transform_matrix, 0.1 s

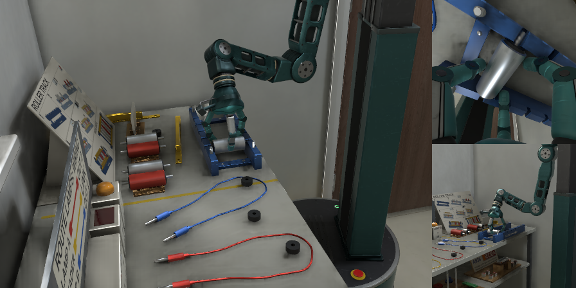R 342 201 52, 0 0 -100, 28 -96 0, 61, tips 0 -39 153, 34 19 153, -34 20 153. Base. Camera 277 1278 603, 8 -88 -46, -100 -7 -5
matrix: 0.961 0.276 0.004 0.342 0.276 -0.961 0.004 0.201 0.005 -0.003 -1.000 0.052; gripper: 0.061; thumb: 0.000 -0.039 0.153; index: 0.034 0.019 0.153; middle: -0.034 0.020 0.153
base: 0.000 0.000 0.000

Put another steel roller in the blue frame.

matrix: 0.961 0.276 0.004 0.342 0.276 -0.961 0.004 0.201 0.005 -0.003 -1.000 0.065; gripper: 0.060; thumb: 0.000 -0.038 0.153; index: 0.033 0.020 0.153; middle: -0.033 0.020 0.153
